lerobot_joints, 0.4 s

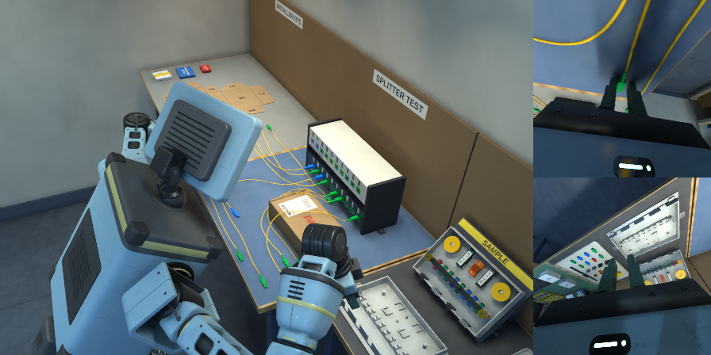R joints 158 75 -84 114 -85 108 -125, 449 -417 271, 37 -10 -92, 29 96 1, 19. L joints 126 83 -99 131 -113 104 -46, 380 467 16, 1 45 -89, -100 3 0, 19. Torso joints 298. Base. Camera -5 -982 1149, 31 73 -61, 92 -39 0
{"right_j1.pos": 157.6, "right_j2.pos": 75.2, "right_j3.pos": -84.3, "right_j4.pos": 114.4, "right_j5.pos": -84.7, "right_j6.pos": 107.9, "right_j7.pos": -124.8, "right_grip.pos": 18, "left_j1.pos": 126.3, "left_j2.pos": 83.4, "left_j3.pos": -98.7, "left_j4.pos": 131.0, "left_j5.pos": -112.9, "left_j6.pos": 104.2, "left_j7.pos": -45.5, "left_grip.pos": 17, "t1.pos": 298.0, "forward.pos": 0.0, "left.pos": 0.0, "turn_left.pos": 0.0}

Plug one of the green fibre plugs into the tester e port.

{"right_j1.pos": 157.6, "right_j2.pos": 75.2, "right_j3.pos": -84.3, "right_j4.pos": 114.3, "right_j5.pos": -84.7, "right_j6.pos": 107.9, "right_j7.pos": -124.8, "right_grip.pos": 18, "left_j1.pos": 125.8, "left_j2.pos": 83.2, "left_j3.pos": -98.9, "left_j4.pos": 130.6, "left_j5.pos": -113.0, "left_j6.pos": 103.8, "left_j7.pos": -45.6, "left_grip.pos": 0, "t1.pos": 298.0, "forward.pos": 0.0, "left.pos": 0.0, "turn_left.pos": 0.0}
